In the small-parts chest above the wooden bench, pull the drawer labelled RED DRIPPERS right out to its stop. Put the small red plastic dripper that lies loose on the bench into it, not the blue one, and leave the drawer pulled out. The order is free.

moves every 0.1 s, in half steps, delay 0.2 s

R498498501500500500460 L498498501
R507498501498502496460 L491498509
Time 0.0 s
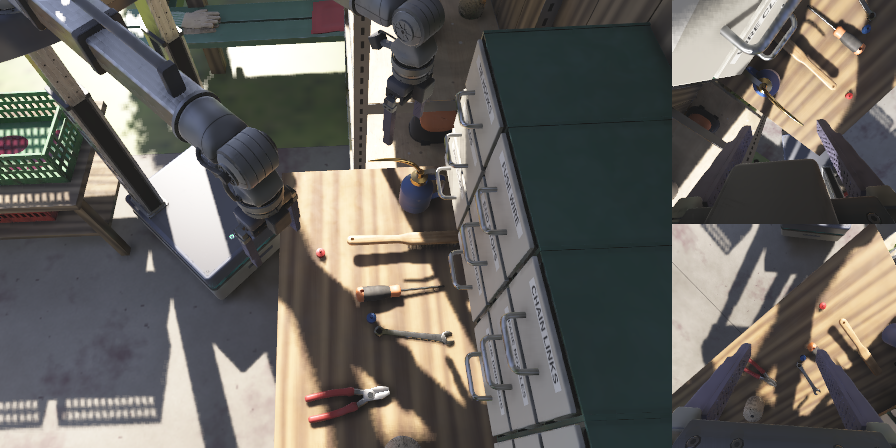C562 R468684338500600500568500573080e449621356 L526684400500600500432500427080e507621418

R518496500497506490460 L480498519
R535494498496512482460 L462498536
R554492496493520472460 L443496552
R572486496494524465500 L426496567
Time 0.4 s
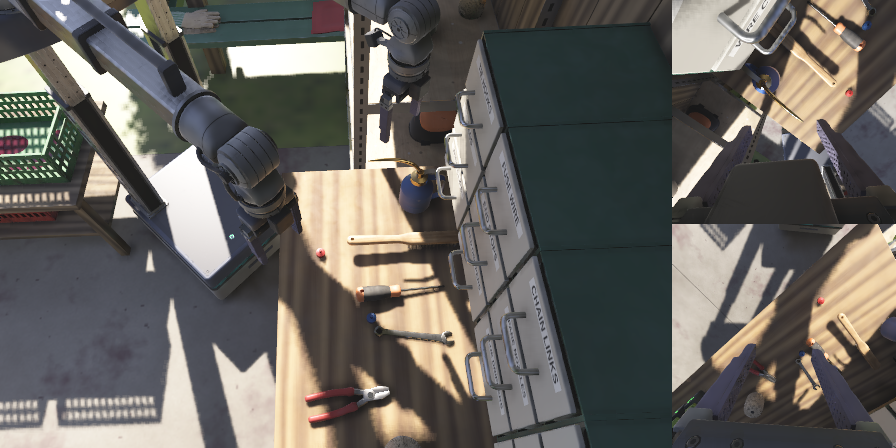C562 R471684338506600498571497570060e449621356 L522684404500600500432500427080e504621421

R580480494496526460500 L419496575
R583472493500526455500 L416498579
R583466493505526455500 L416498579
R581460493507524456500 L415498577
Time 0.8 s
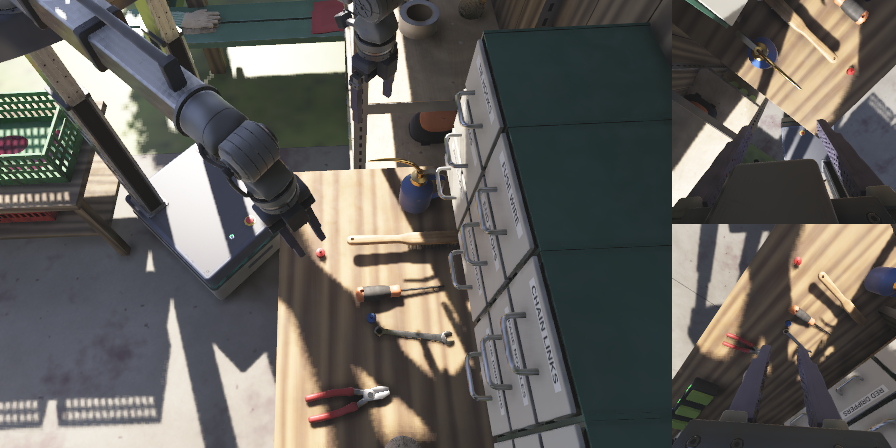C562 R487681336531595492579479557029e449621358 L507684418500600500432500427080e489621436

R582454495511524454500 L415498577
R581448496514522455500 L415498577
R579444497518520455500 L414498580
R577440498521518456500 L416498579
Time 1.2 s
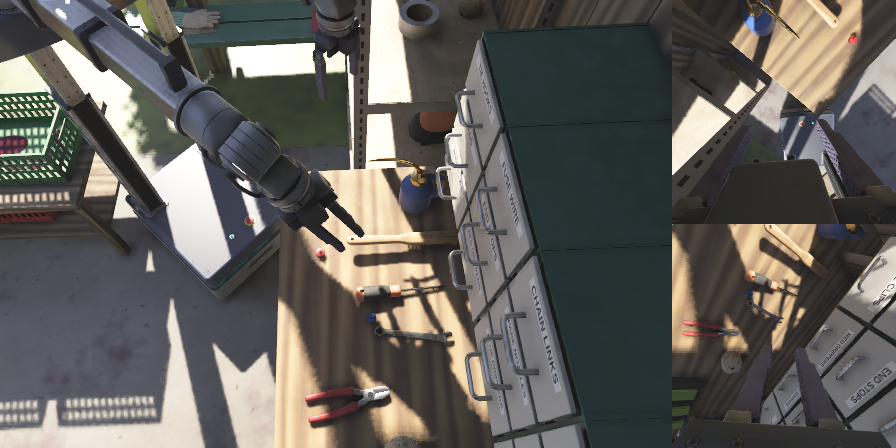C562 R504672335557582491577451541029e450621358 L490684434500600500432500427080e472621451

R577436498524516457500 L415498577
R577432498528512457500 L422498572
R574430497529510459500 L431498563
R567432496529508464500 L445498551
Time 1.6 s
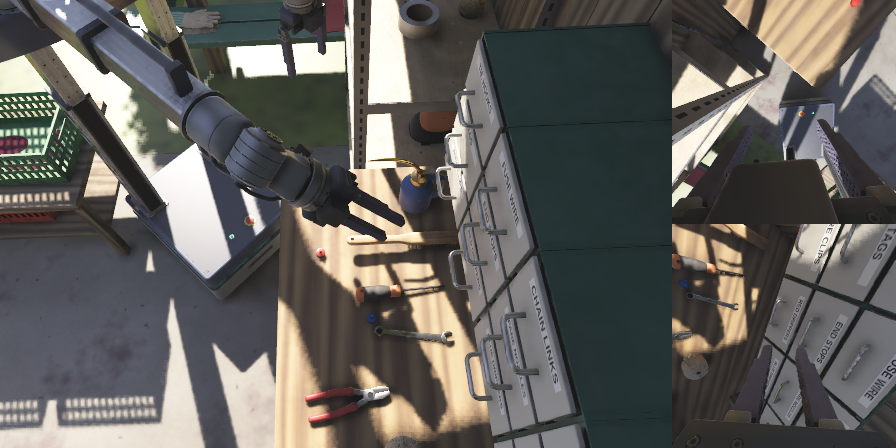C562 R520661334578563495562425522029e453621354 L474684449500600500432500427080e455621467

R557440499527506469500 L460498537
R543452501522504476500 L477498522
R531462500514502482500
R518476500508500489500
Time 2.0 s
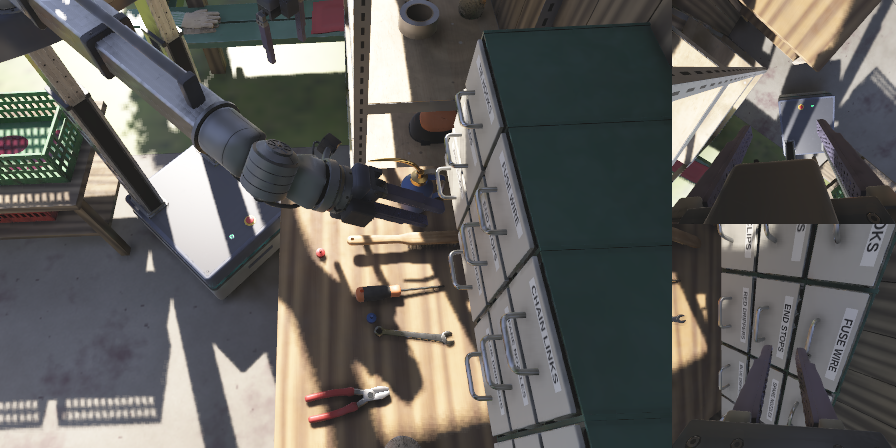C562 R532649334589545501545411505029e457621350 L465684457500600500432500427080e447621475

hold
hold
L498498501
hold
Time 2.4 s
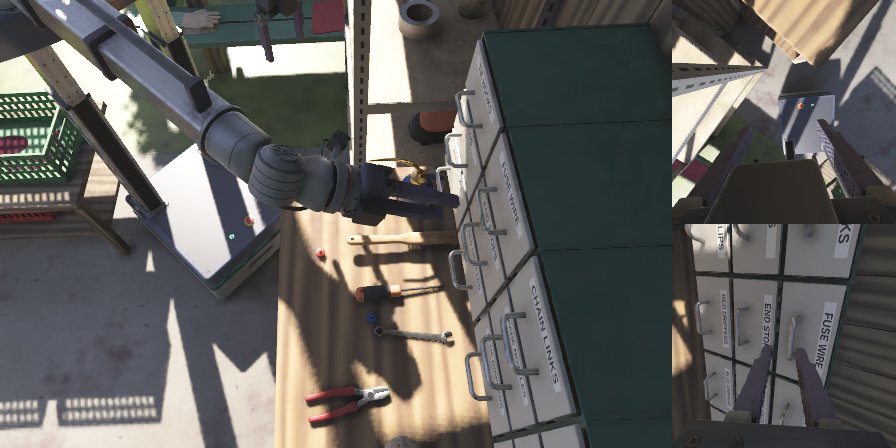C562 R534647333591541503541409501029e459621349 L465684458500600500432500427080e447621475

hold
hold
R499496503 L498498501
hold
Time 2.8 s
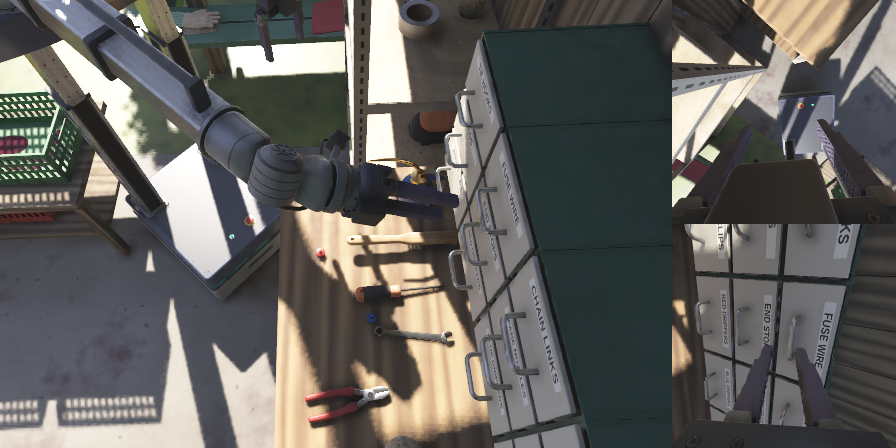C562 R534647334591541503541409501029e459621349 L465684458500600500432500427080e447621475

hold
L498498501
hold
hold
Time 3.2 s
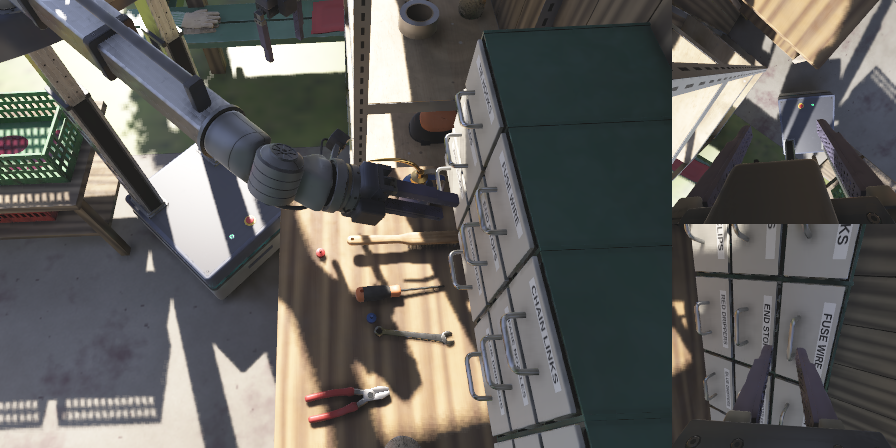C562 R534647334591540503540408501029e458621349 L465684458500600500432500427080e447621475

R498498501
R498504501e498506501 L498504501e499506498
R498514501e498518501 L498516501e499518498
R498526501e498530501 L500528500e499530498
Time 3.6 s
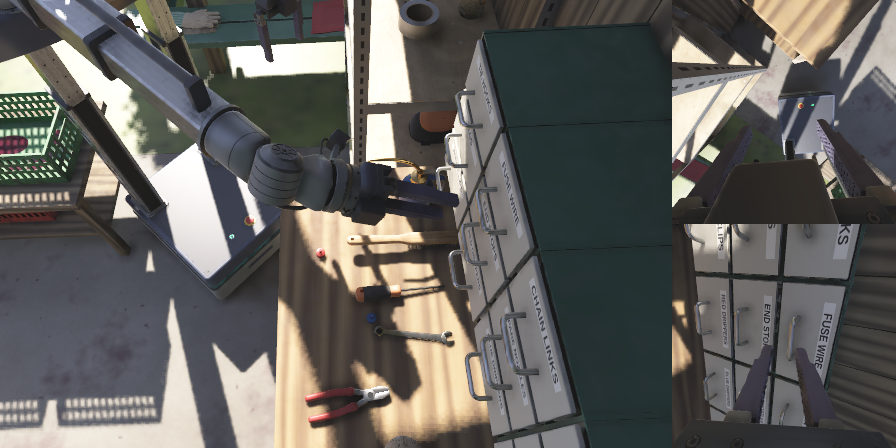C562 R534647334591540503540409501029e458621349 L465684458500600500432500427080e447621475

R498538501e499538503 L500540500e500538500
R498548501e501546502 L500550500e500546500
R498558501e503548501 L498560501e498548501
R500556500e503548501 L499560503e498548501
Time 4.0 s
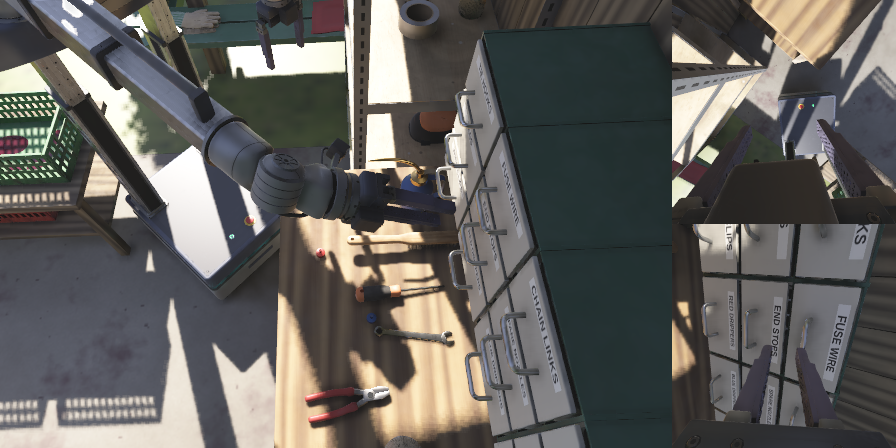C562 R534654334591541503541409501029e458629349 L465691457500600500432500427080e447629475

R500554500e503548501 L499560503e498548501
R499550503500500496500e501546502 L498558501e500546500
R499548503e499548503 L500558500e499548498
R498550501e501548502 L500560500e499548498
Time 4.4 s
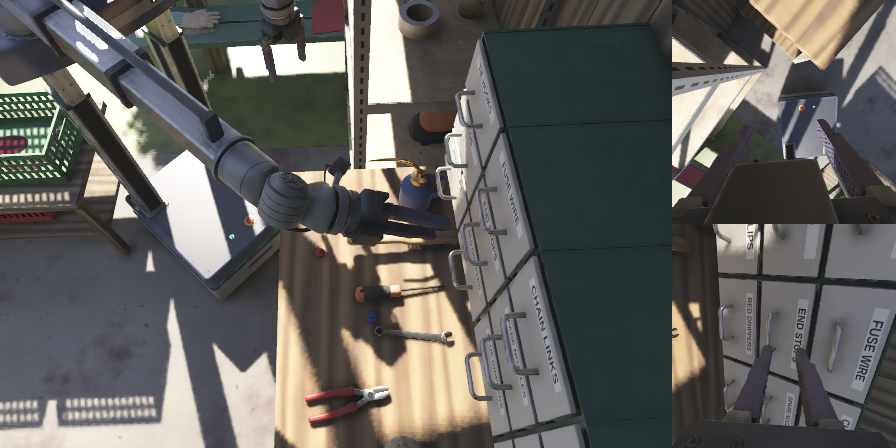C562 R534665334591542503542409501029e459639349 L465702458500600500432500427080e447639475

R498552501e500548500 L500560500e499548498
R498550501e500548500 L498558501e497548499
R498550501e500548500 L498558501e498548501
R498552501e500548500 L498560501e498548501
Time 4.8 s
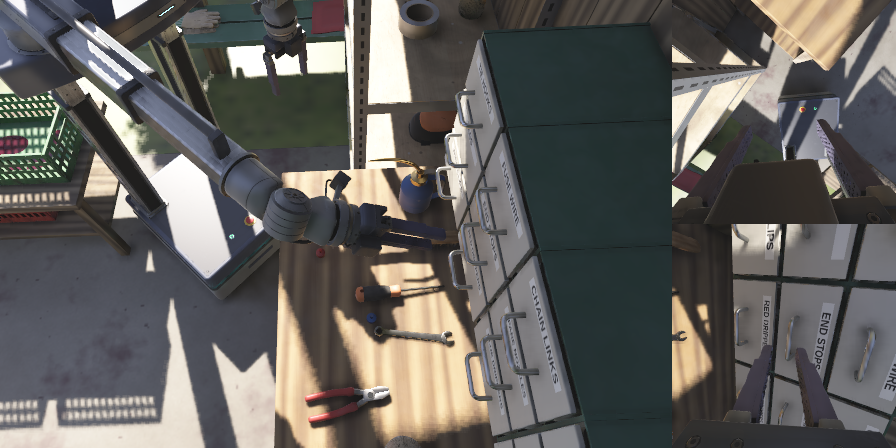C562 R534675334591542503542409501029e459649349 L465712458500600500432500427080e447649475

R500552500e500548500 L498558501e500548500
R500550500e502548499 L498558501e500548500
R500550500e500548500 L500560500e500548500
R498550501e500548500 L500558500e500548500
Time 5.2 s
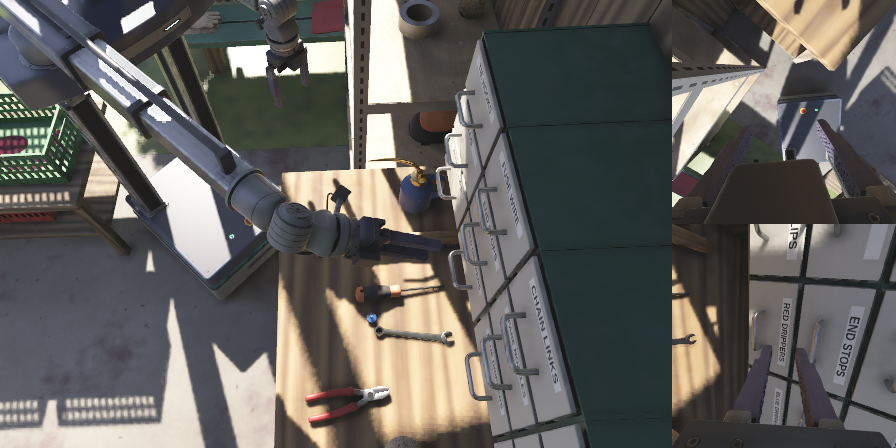C562 R534685334591542503542409501029e459659349 L465722458500600500432500427080e446659475

R498544501e498548501 L500552500e500548500
R498534501e496542502 L499540503e498542501
R498520501e498526501 L499526503e498526501
hold
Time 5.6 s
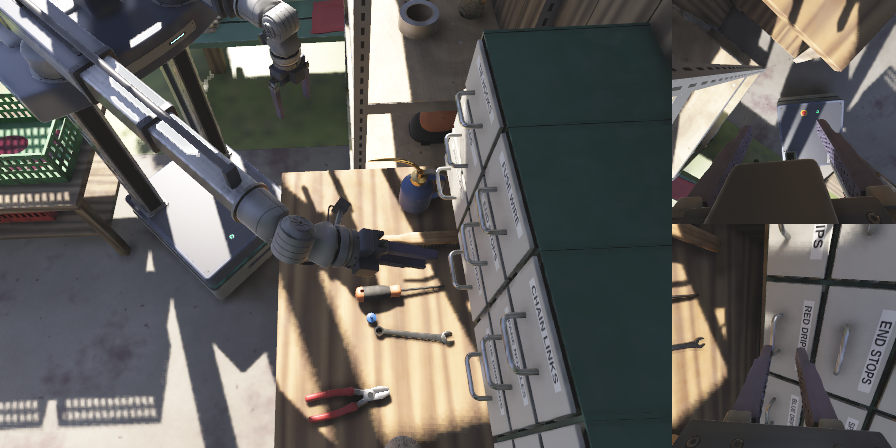C562 R534694334591541503541409501029e458669349 L465731458500600500432500427080e447669475

hold
hold
hold
R513506500500500504500
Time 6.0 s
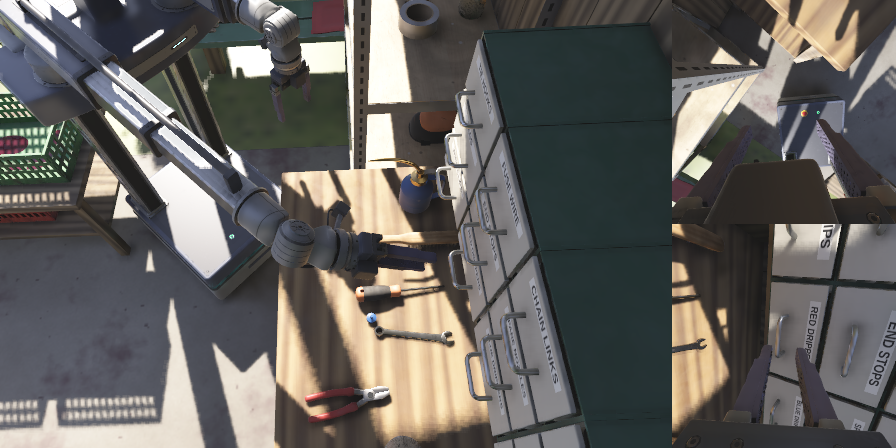C562 R534695334592540503540408501029e458670349 L465733458500600500432500427080e447670475

R527514500500500509500
R542524499500500513500 L500498500
R549528500499500516500
R547528501499500516500
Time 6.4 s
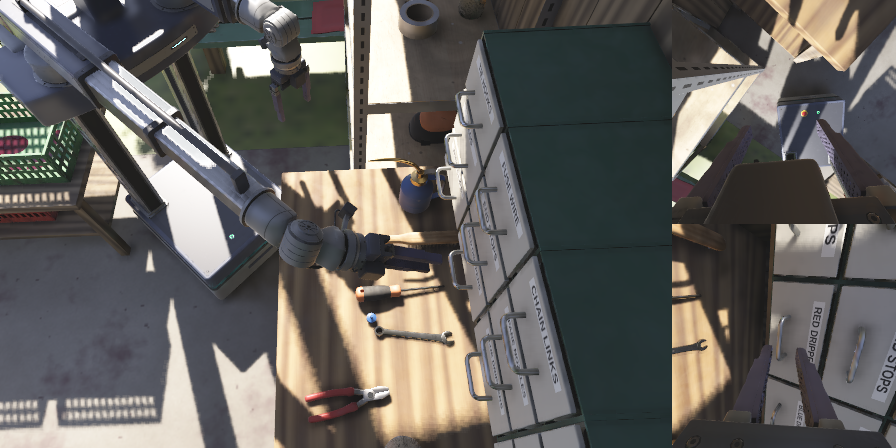C562 R539698334589545503545411501029e464670349 L465732458500600500432500427080e447670475

R541524502498500514500
R530518501499500512500
R520512504500500509500
R508504503
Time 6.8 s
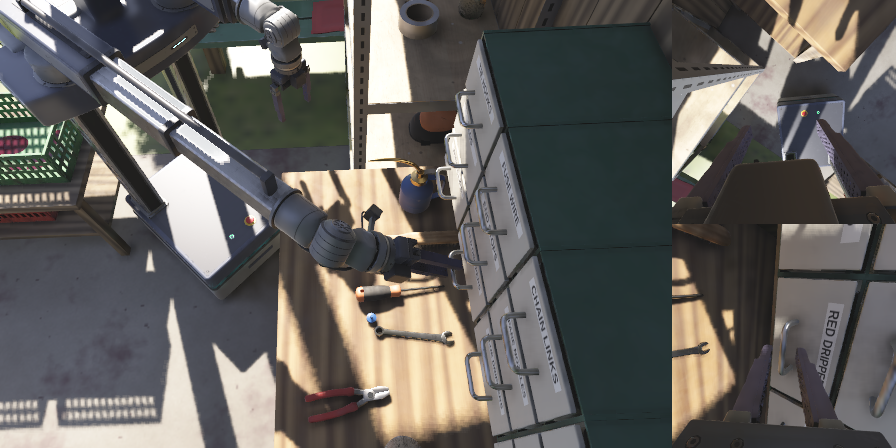C562 R547703334585553502553415502029e475670348 L465733458500600500432500427080e447670475

R503500501
hold
R498496501500500500471
hold
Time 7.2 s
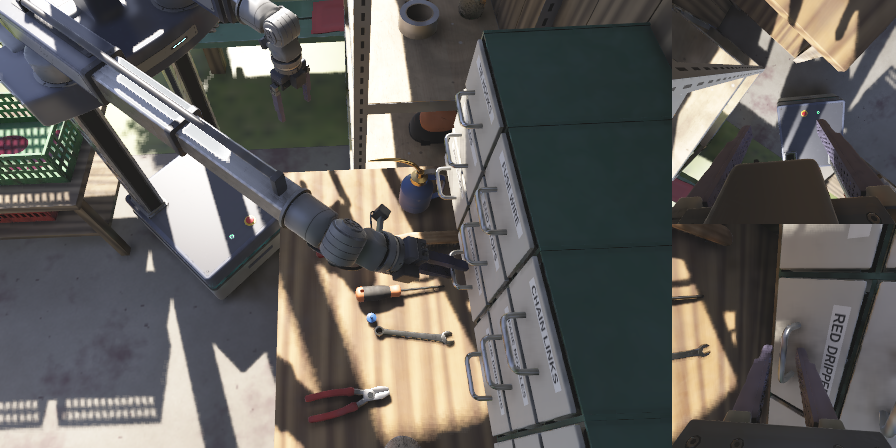C562 R549704334584555502555416502029e477670348 L465733458500600500432500427080e447670475

hold
hold
hold
hold
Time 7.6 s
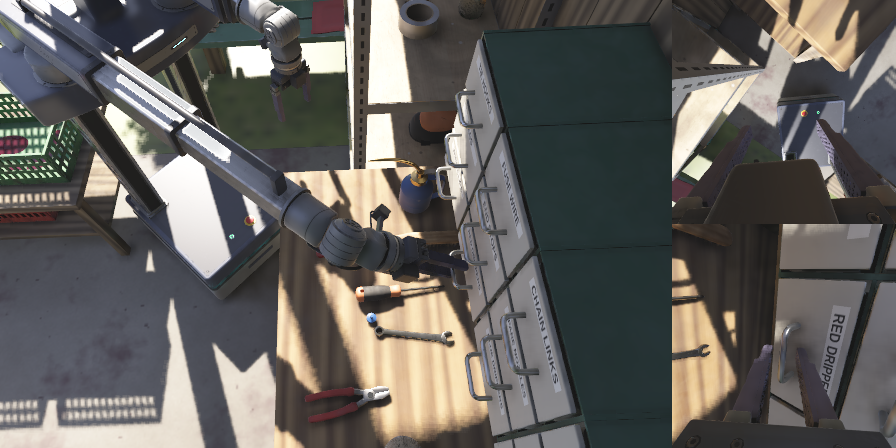C562 R549704334584555503555416502020e477670348 L465733458500600500432500427080e447670475

hold
hold
hold
hold
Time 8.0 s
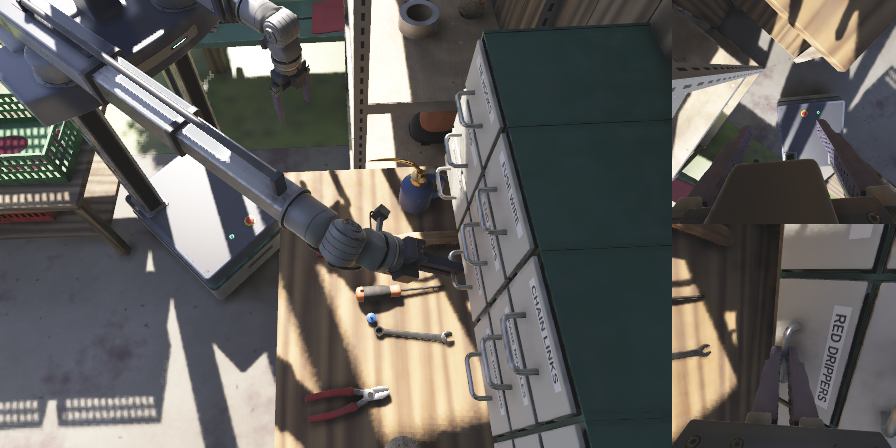C562 R549705334583555503555416502008e477670348 L465733458500600500432500427080e447670475

R488496499
R475496499
R447496497
R425496497
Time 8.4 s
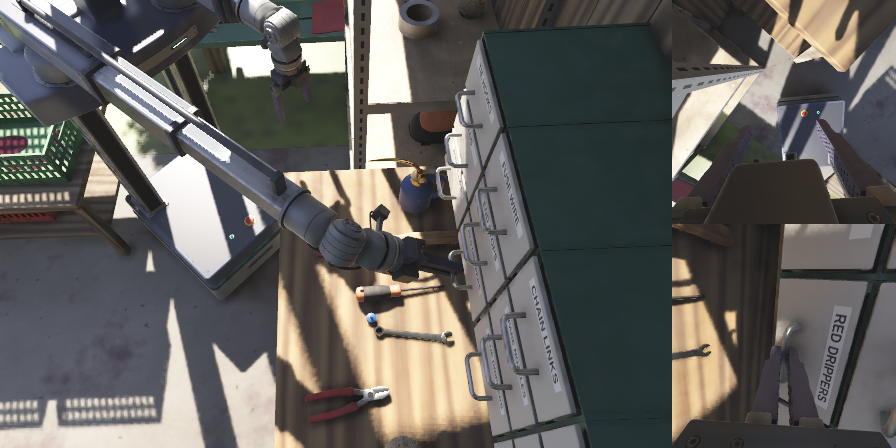C562 R548705334584555503555416502008e476670348 L465733458500600500432500427080e447670475

R404496496
R393496495
R386496494
R384496495
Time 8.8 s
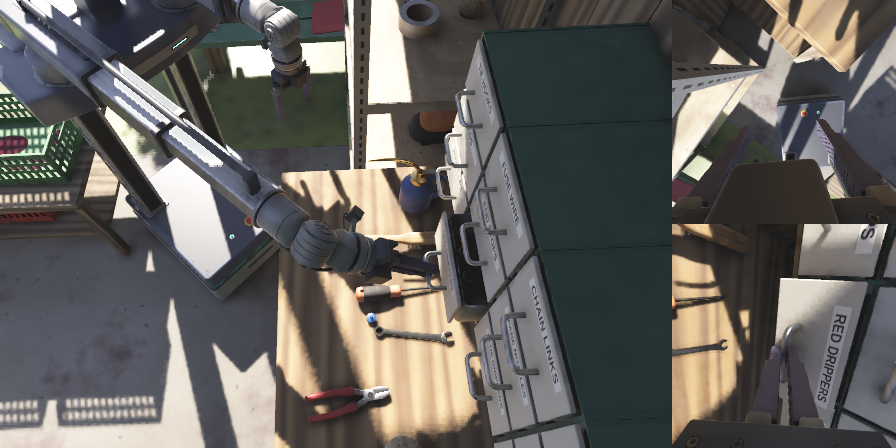C562 R532705333584555503555416502008e461670349 L465733458500600500432500427080e447670475

R388496495
R397496495
R413496496
R427496496
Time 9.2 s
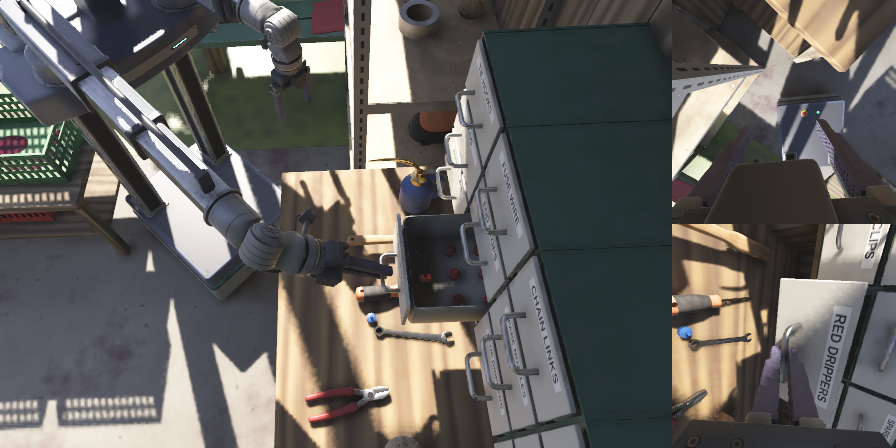C562 R512705333584555503555416502008e442670349 L465733458500600500432500427080e447670475

R441496498
R452496497
R465496497
R472496498
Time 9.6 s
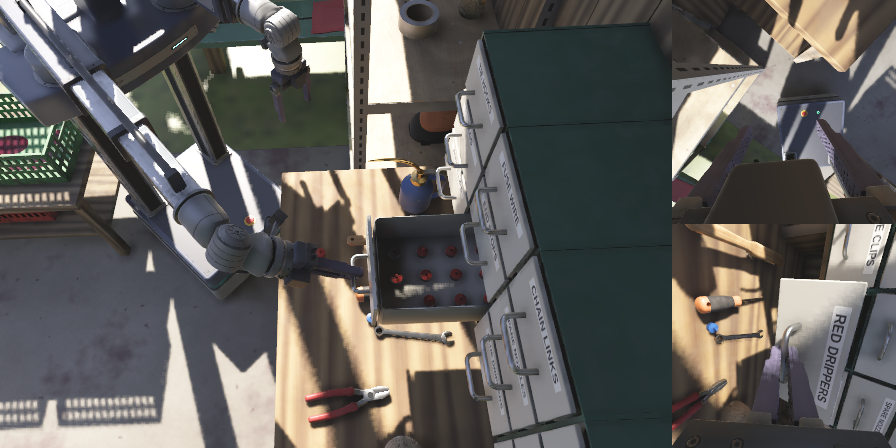C562 R501705332583555503555416502008e432670350 L465733458500600500432500427080e447670475

R477496498
R477496498
R481496498
hold
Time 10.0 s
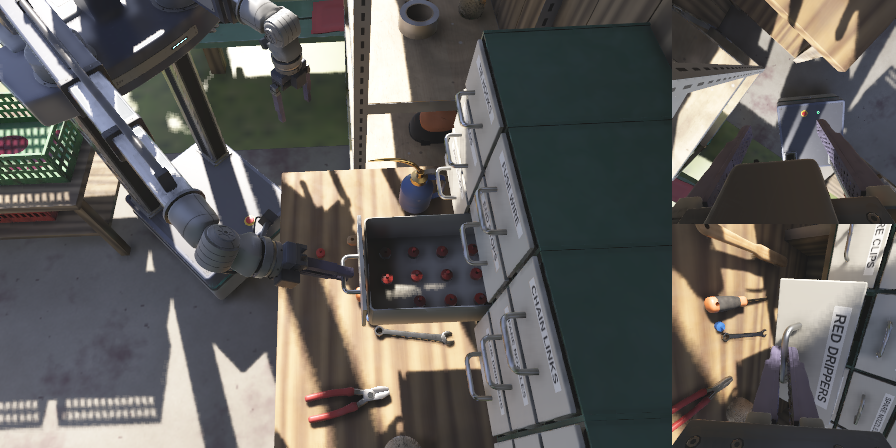C562 R498705332583555503555416502008e429670350 L465733458500600500432500427080e447670475

hold
R496496502500500500500
hold
hold
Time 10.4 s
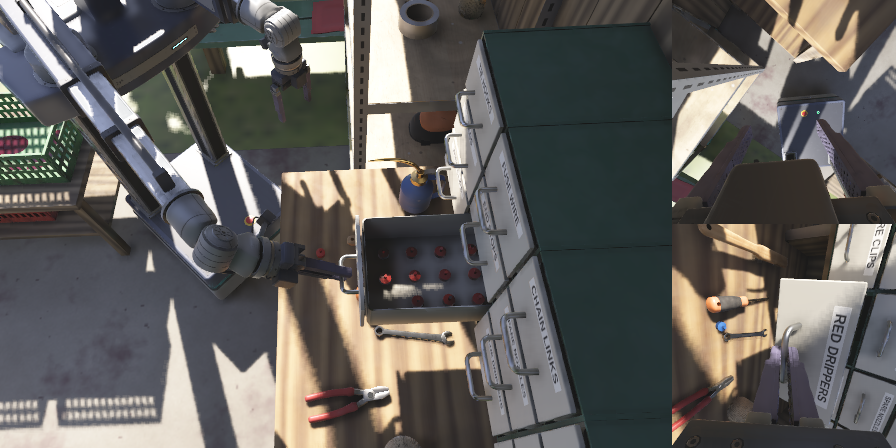C562 R498705332583555503555417502008e429670350 L465733458500600500432500427080e447670475

hold
R498496501 L498498501
hold
hold
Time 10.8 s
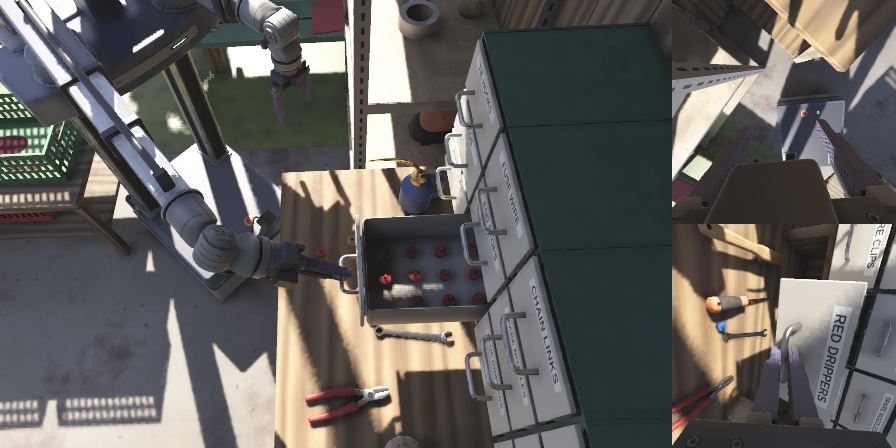C562 R498705332583555503555417502008e429670350 L465733458500600500432500427080e447670475

hold
R499496503500500500519
hold
hold
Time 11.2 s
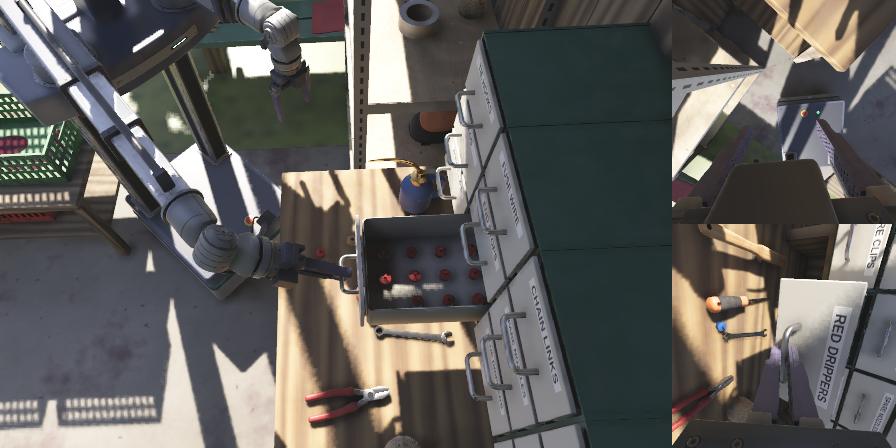C562 R498705332583555503555417502008e429670350 L465733457500600500432500427080e447670475

hold
hold
hold
hold
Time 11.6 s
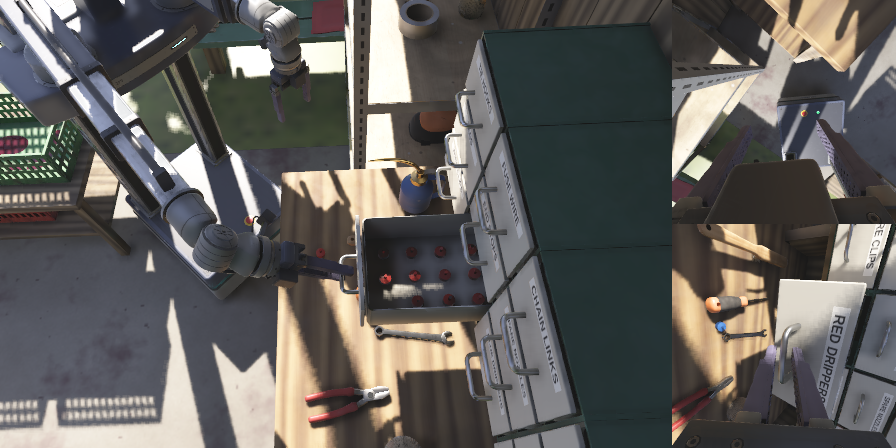C562 R498704333584555503555416502026e430670350 L465732458500600500432500427080e447670475

hold
R497496499
R487490497500500496500
R475482499503502492500
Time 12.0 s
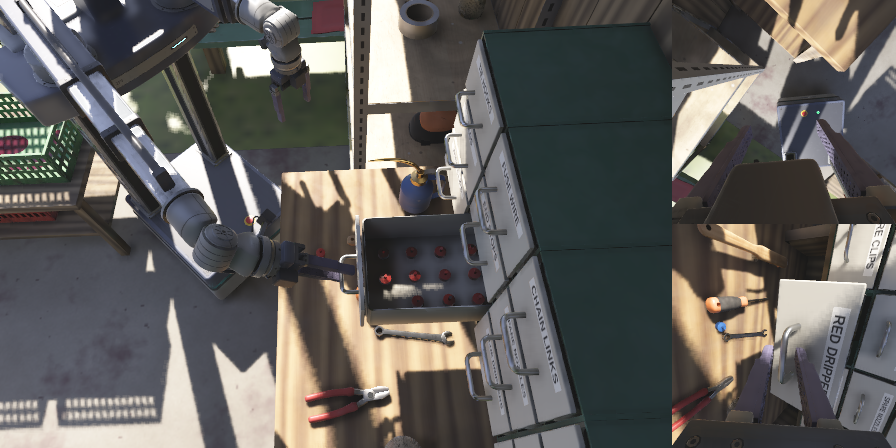C562 R498704333584555503555416502027e429670350 L465732458500600500432500427080e447670475

R459474507512508488500
R451470518522514487500
R451476531537520489500
R458484541547524495510
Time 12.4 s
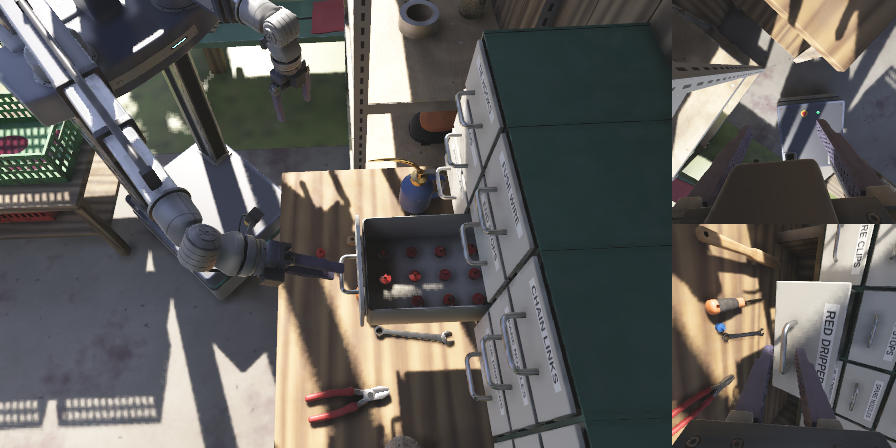C562 R489700334588547502547413490027e421670352 L465732458500600500432500427080e447670475

R465492546553528499500
R469494546554528500500
R470496548554528500500
R472498547554526500500
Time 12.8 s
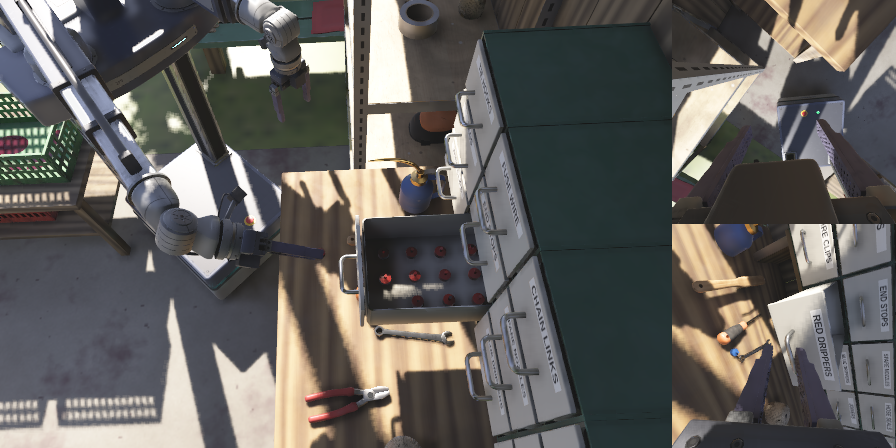C562 R483698342589545502541421455034e412670361 L465732458500600500432500427080e447670475

R472498547555526502500
R475498548555526502500
R475500548553528503500
R475500548553528503500
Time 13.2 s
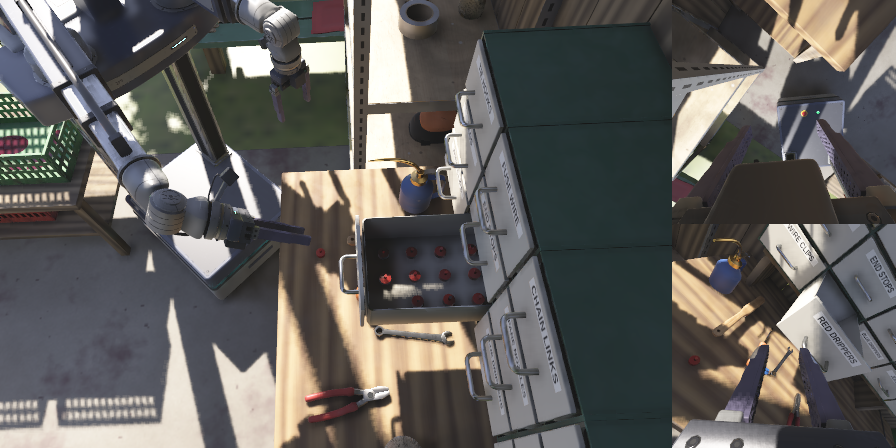C562 R478698352589545503530445423037e406670370 L465732458500600500432500427080e447670475

R474498546555528502500
R475498544552526501500
R477500540546522502500
R481500534538518501500
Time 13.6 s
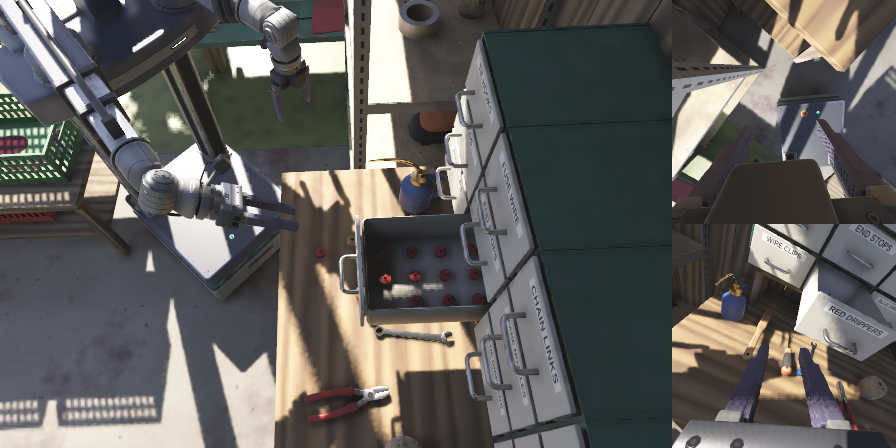C562 R473698361589545502514478404037e401670379 L465732458500600500432500427080e447670475

R485500525530514501500
R491498518521510501500
hold
R499498503
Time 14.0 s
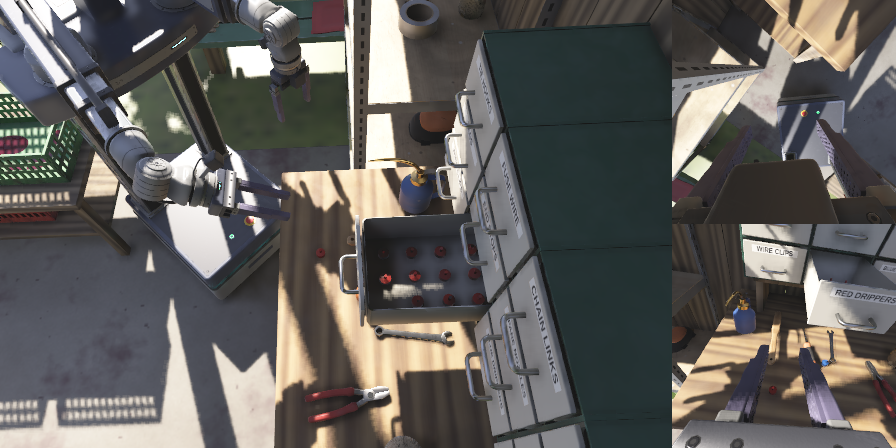C562 R469698367589546503503499400037e398670384 L465732458500600500432500427080e447670475

hold
hold
R500500500
R500506500e500506500 L500504500e498506501
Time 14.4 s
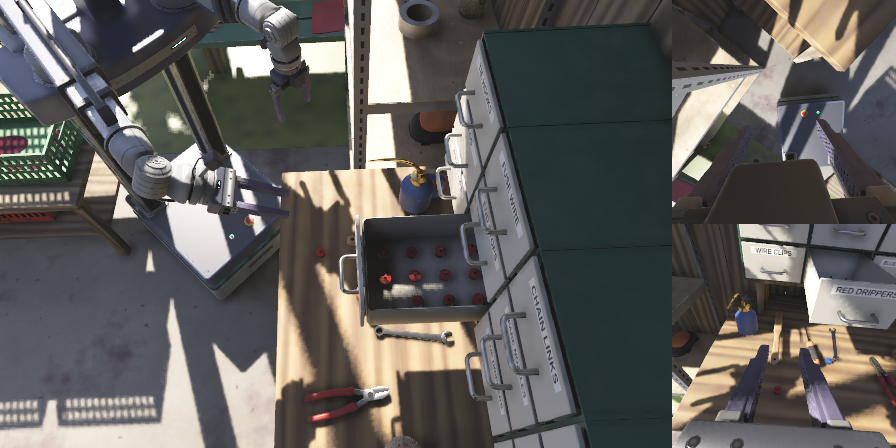C562 R469698367589546503503500400037e398670385 L465732458500600500432500427080e447670475

R500516500e500518500 L500516500e498518501
R500528500e498530501 L500528500e498530501
R500538500e501538502 L501540502e498538501
R500548500e501546502 L501550502e498546501
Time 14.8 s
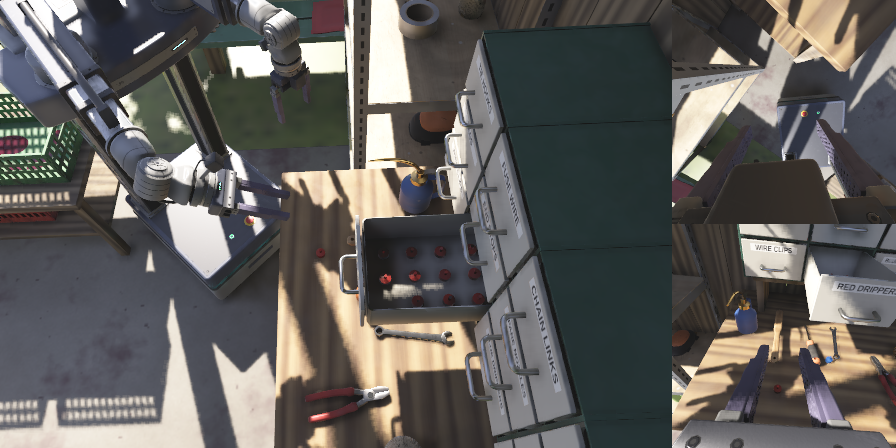C562 R469702367589546503503500400037e398673385 L465736458500600500432500427080e447673475

R498558501e503548501 L498560501e498548501
R499558503e503548501 L498558501e497548499
R500556500e503548501 L500560500e499548498
R500554500e503548501 L500560500e499548498
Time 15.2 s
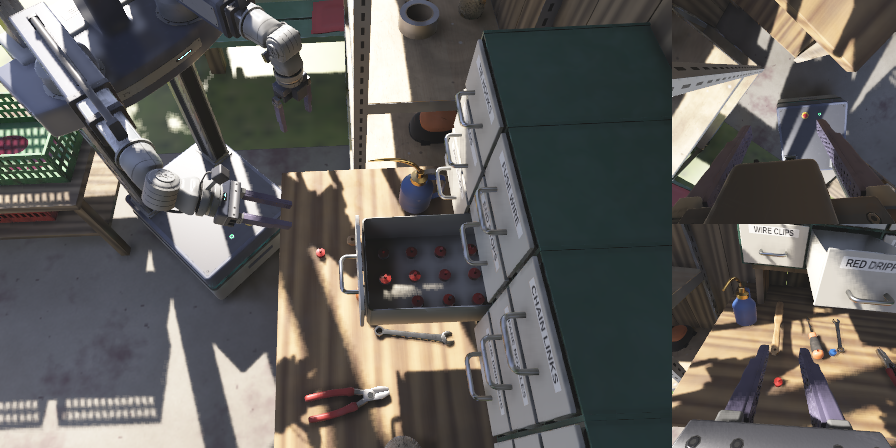C562 R469713367588547503503500400037e398683385 L465746458500600500432500427080e446683475

R500552500e500548500 L500560500e499548498
R500550500e501548502 L500558500e500548500
R500552500e501548502 L500560500e500548500
R500552500e501546502 L500560500e500546500
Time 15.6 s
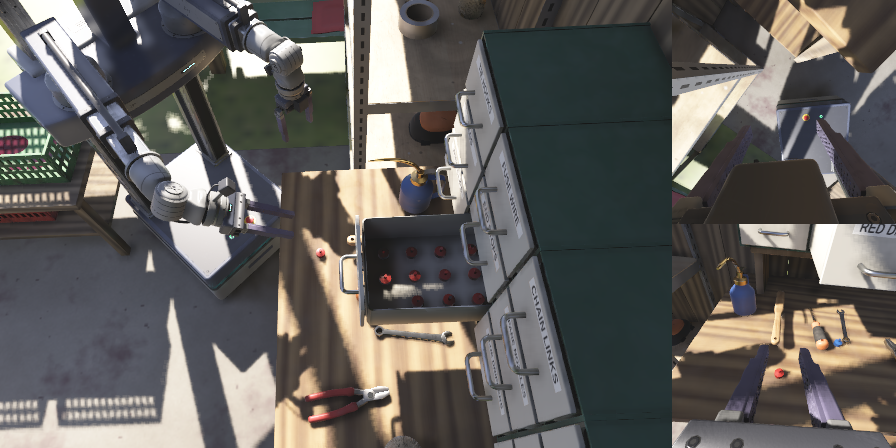C562 R469722367588547503503500400037e398693385 L465755458500600500432500427080e447693475

R500550500e501548502 L500558500e500548500
R500550500e501548502 L500558500e500548500
R498550501e500548500 L500558500e498548501
R498552501e501548502 L500560500e498548501
